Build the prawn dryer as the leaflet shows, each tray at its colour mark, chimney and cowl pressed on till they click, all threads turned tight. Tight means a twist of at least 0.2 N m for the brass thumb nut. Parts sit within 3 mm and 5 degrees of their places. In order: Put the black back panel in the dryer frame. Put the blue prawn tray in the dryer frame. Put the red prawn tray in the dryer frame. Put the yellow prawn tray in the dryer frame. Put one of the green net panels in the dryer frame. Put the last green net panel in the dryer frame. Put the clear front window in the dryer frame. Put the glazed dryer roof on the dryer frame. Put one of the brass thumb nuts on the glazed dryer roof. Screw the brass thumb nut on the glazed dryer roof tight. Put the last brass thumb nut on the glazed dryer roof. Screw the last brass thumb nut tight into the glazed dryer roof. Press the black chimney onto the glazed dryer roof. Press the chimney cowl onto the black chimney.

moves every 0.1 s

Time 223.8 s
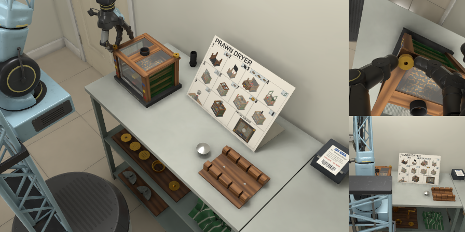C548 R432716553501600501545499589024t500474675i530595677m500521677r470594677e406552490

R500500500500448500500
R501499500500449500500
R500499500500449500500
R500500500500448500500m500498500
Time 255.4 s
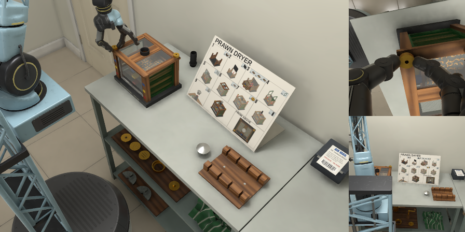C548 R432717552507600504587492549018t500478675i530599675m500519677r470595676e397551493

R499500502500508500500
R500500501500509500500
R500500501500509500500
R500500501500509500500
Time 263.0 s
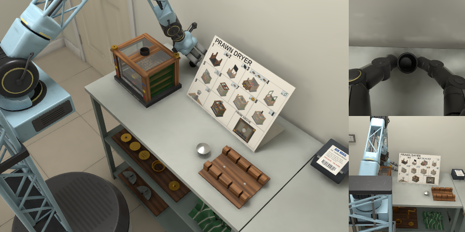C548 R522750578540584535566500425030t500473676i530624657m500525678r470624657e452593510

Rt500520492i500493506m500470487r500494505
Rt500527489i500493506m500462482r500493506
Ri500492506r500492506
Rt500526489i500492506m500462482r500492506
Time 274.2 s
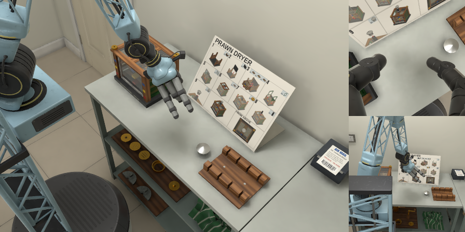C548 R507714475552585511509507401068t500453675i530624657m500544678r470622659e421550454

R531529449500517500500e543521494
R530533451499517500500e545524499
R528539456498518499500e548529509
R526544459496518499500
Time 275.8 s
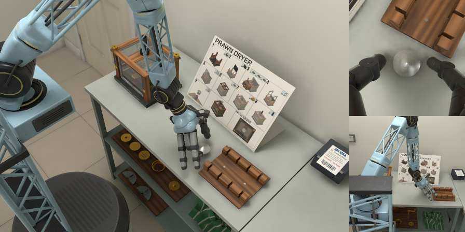C548 R527753443551584480464500407068t500453675i530624657m500544678r470622659e464582459

R500519500500500499500
R499514500
R499509500
hold
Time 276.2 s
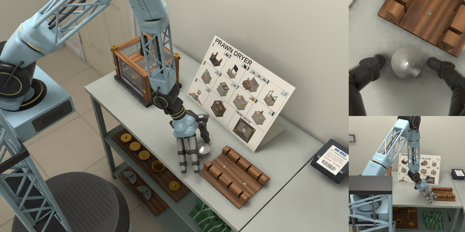C548 R527759443551583480464500407068t500453675i530624657m500544678r470622659e469587458

R500500500
Rr500502498
Rt500504501m500496500
Rt500507501m500493500
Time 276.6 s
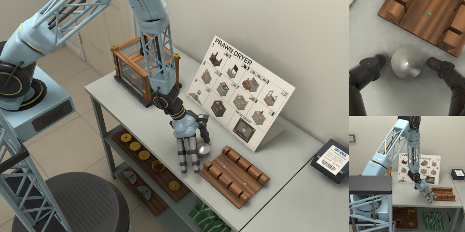C548 R527759443551583480464500407065t500454676i530624657m500543678r470622660e469587458

Rt500510500m500490500
Rt500501500m500498500
Rt500505499i500497502m500493499r500501499
Rt500502500i500500499m500498500r500503497
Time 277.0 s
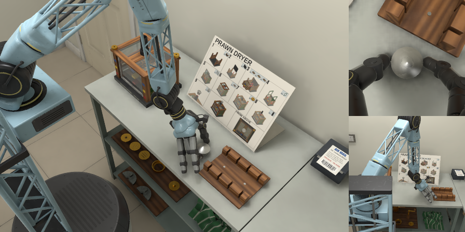C548 R527759443551583480464500407052t500460676i530623658m500536678r470621661e469587458

Rt500505500i500501499m500495500
Rt500501500m500499500
Rt500503500i500499501m500494499r500503497
Rt500505499i500494505m500490498r500499501
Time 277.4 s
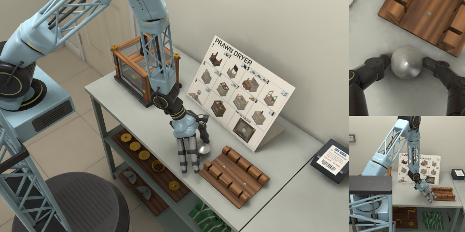C548 R527759443551583480464500407050t500462676i530624657m500535678r470620661e469587458

Rt500507498i500493506m500488497r500495504
Ri500492506r500493506
Rt500509498i500492506m500488497r500492506
Ri500492506r500493505
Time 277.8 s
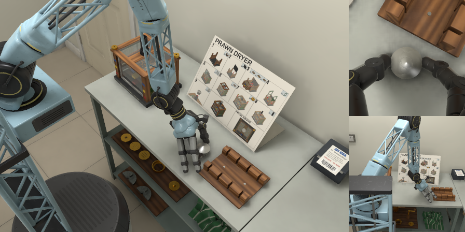C548 R527759443551583480464500407048t500462675i530616664m500533678r470613666e469587458

Ri500492505r500495503
Ri500492505
Ri500492505r500501499
R500493500i500492505
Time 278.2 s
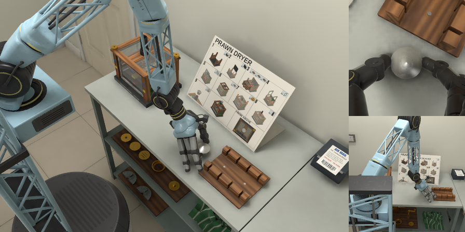C548 R527759443551583480464500407048t500462676i530605671m500533678r470603673e469587458

R500483500i500492504
R496471505500498500500i500491504
R491462513500494500500
R485456524500490500500
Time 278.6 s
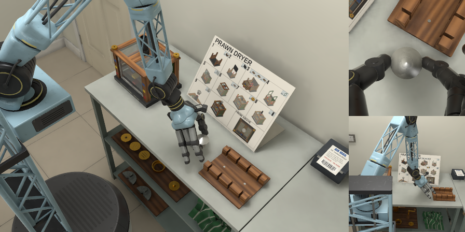C548 R525746446553583483469500405048t500462676i530596675m500533678r470603673e461578459

R479456533500487500500
R475459540500485500500
R473462544500484501500
R472465546500483501500
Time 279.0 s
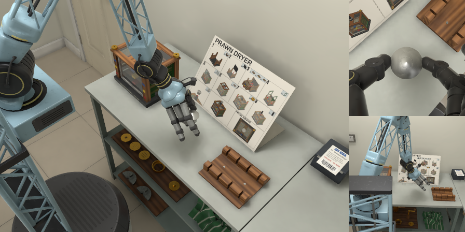C548 R514729463555583494490500401048t500462676i530595675m500533678r470603673e443563461

R471468548500483500500
R471470548501484500500
R471471548501484501500
R471470548500483501500
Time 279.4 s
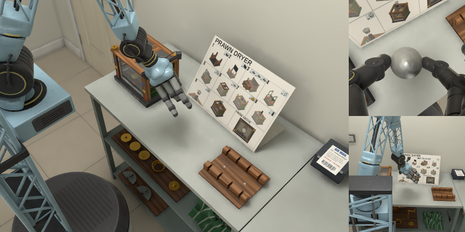C548 R503718481555583505510500401048t500462676i530595675m500533678r470603673e425553463

R471470549500483500500
R471470549501483500500
R471470549501484501500
R471470549500484501500
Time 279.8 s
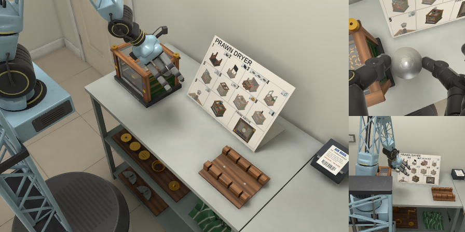C548 R491705501552583518533500406048t500462676i530595675m500533678r470603673e406546463

R471470550500484500500
R476475542501486500500
R483482530501490501500
R489487521500492501500
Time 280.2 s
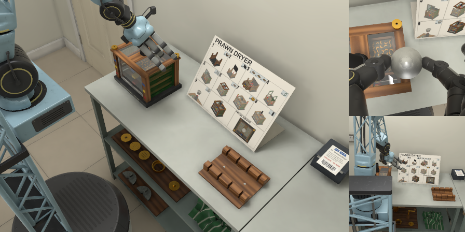C548 R480695519547583528551500414048t500462676i530595675m500533678r470603673e393543462

R490488520500493500500
R490488519501494500500
R489489519501494501500
R487491523500493501500
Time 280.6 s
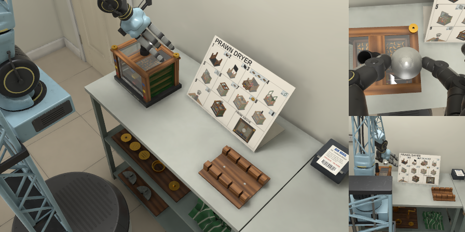C548 R476691527544584533559500419048t500462676i530595675m500533678r470603673e389542461

R484492527500492500500
R483492529500491500500
R484494529500491500500
R483499530500491500500
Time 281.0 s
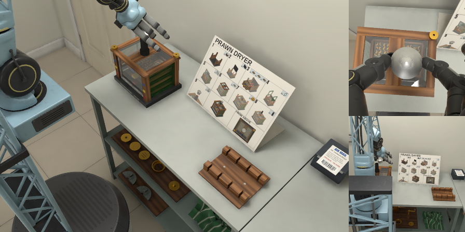C548 R470688537541583537567500426048t500462676i530595675m500533678r470603673e386542462

R483504527500492500500
R490503516
hold
hold
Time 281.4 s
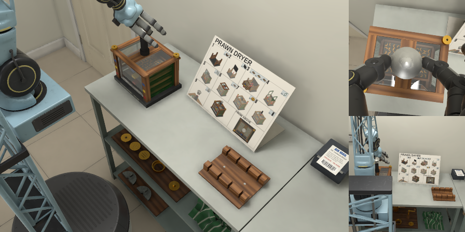C548 R465690544538584540572500431048t500462676i530595675m500533678r470603673e388542464

hold
hold
hold
R500501500
R500504500
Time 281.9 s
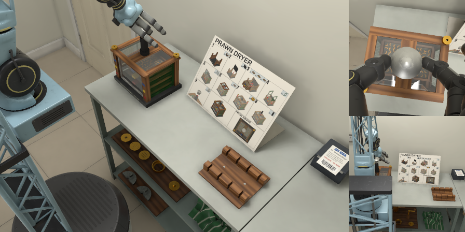C548 R465690544538583540572500431048t500462676i530595675m500533678r470603673e388542464

R501506499
R501505500
hold
hold
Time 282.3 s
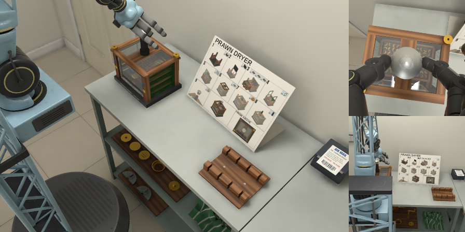C548 R466692544538584540572500431048t500462676i530595675m500533678r470603673e391542465

hold
R500500499
hold
hold
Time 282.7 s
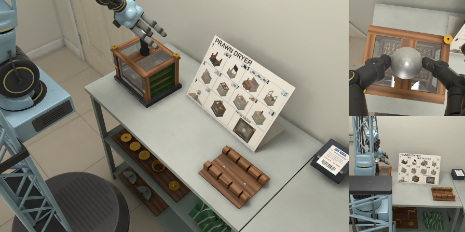C548 R466692544538584540572500431048t500462676i530595675m500533678r470603673e391542465

R500501500
R500502500
R501504500
R501504500
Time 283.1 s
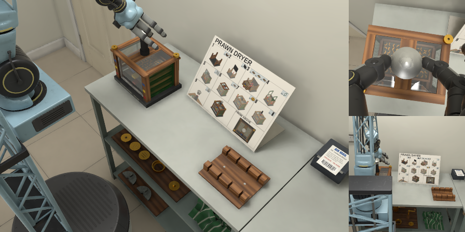C548 R466692544538584540572500431048t500462676i530595675m500533678r470603673e392543465

R500505500
R499505500
R499504500
R500502500
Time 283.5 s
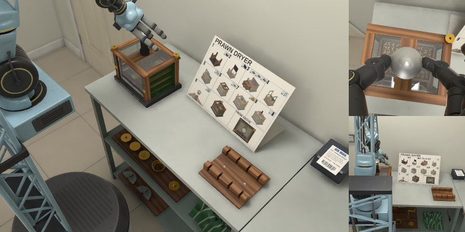C548 R466694544538584540572500431048t500462676i530595675m500533678r470603673e394543465

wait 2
Rt500507499i500499501m500490498
Rt500503499m500496499r500502499
Rt500499500i500500499m500501500r500501500
Ri500500499
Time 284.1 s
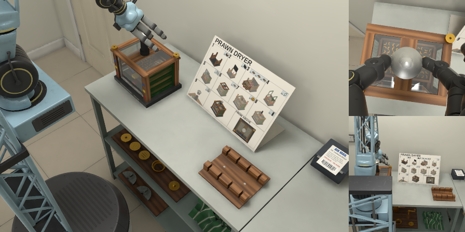C548 R466695544538584540572500431050t500462676i530594676m500534678r470603673e394543465

Rt500499500
Rt500499500i500501500m500501500r500499500
Rt500497500i500504499m500503500r500502499
Rt500496500m500505500r500503498
